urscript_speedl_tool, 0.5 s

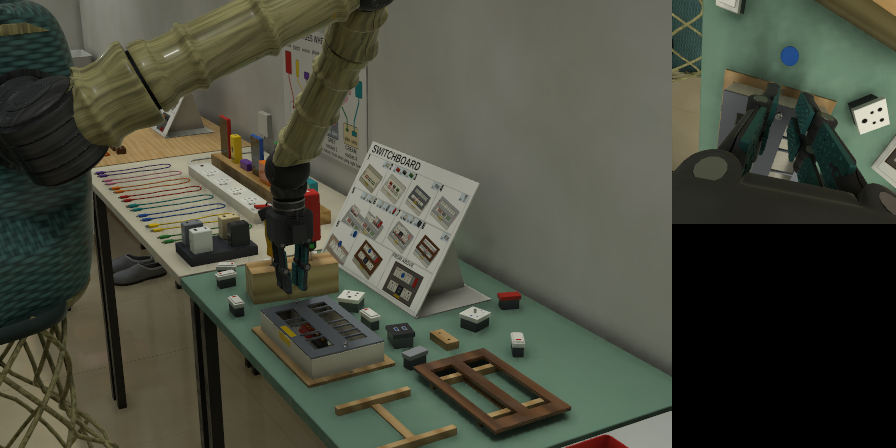R -101 696 1693, 0 100 0, 89 0 45, 20. Base. Camera 789, -1 32 95, 100 2 0

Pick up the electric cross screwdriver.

speedl(in_tool([0.064, 0.049, -0.241, 0.00, 0.01, 0.15]), a=5)
rq_move(126)
set_base([0.000, 0.000, 0.000])
